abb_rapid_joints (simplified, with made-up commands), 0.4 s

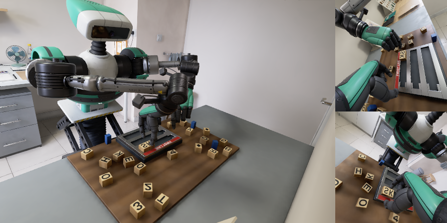R joints 113 14 -96 55 130 -114 -122, 525 -69 95, 3 -1 -100, -99 16 -3, 22, tips 15 21 124, 15 73 125, 6 44 69, -10 40 61, -21 40 55. L joints 114 53 -91 110 100 -58 -1, 510 81 99, 0 0 -100, -53 85 0, 23, tips 15 -20 124, 15 -74 125, 7 -44 74, -10 -40 66, -21 -39 59. Torso joints 170. Base. Camera 910 -423 429, -60 68 -41, 71 69 10
T_ROB_R: MoveAbsJ [113.3,14.1,-95.9,55.4,129.5,-114.5,-122.4], v10, fine, tool0;
T_ROB_R: g_MoveTo 22.4;
T_ROB_R: Set_thumb [15.0,20.9,124.3];
T_ROB_R: Set_index [15.1,73.0,125.5];
T_ROB_R: Set_middle [6.2,43.6,69.2];
T_ROB_R: Set_ring [-9.9,40.4,61.4];
T_ROB_R: Set_little [-21.4,39.7,54.8];
T_ROB_L: MoveAbsJ [114.5,53.0,-91.2,110.1,100.0,-58.3,-0.8], v10, fine, tool0;
T_ROB_L: g_MoveTo 23.4;
T_ROB_L: Set_thumb [15.2,-20.3,124.4];
T_ROB_L: Set_index [14.6,-73.7,125.0];
T_ROB_L: Set_middle [6.7,-43.7,74.2];
T_ROB_L: Set_ring [-9.6,-40.1,65.8];
T_ROB_L: Set_little [-21.2,-39.1,59.3];
Set_torso [169.7];
Set_base [0.0,0.0,0.0];

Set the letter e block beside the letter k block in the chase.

T_ROB_R: MoveAbsJ [113.7,22.2,-94.8,44.9,129.8,-105.0,-111.9], v300, fine, tool0;
T_ROB_R: g_MoveTo 23.1;
T_ROB_R: Set_thumb [15.5,21.0,124.3];
T_ROB_R: Set_index [15.9,72.9,125.5];
T_ROB_R: Set_middle [6.3,43.6,73.8];
T_ROB_R: Set_ring [-9.8,40.0,64.6];
T_ROB_R: Set_little [-21.4,38.7,58.8];
T_ROB_L: MoveAbsJ [110.2,34.7,-87.0,96.0,108.8,-61.6,-19.9], v300, fine, tool0;
T_ROB_L: g_MoveTo 23.6;
T_ROB_L: Set_thumb [15.4,-20.1,124.4];
T_ROB_L: Set_index [14.6,-73.5,124.9];
T_ROB_L: Set_middle [6.6,-43.8,74.4];
T_ROB_L: Set_ring [-9.7,-40.2,65.7];
T_ROB_L: Set_little [-20.7,-38.6,58.6];
Set_base [0.2,-0.2,0.0];
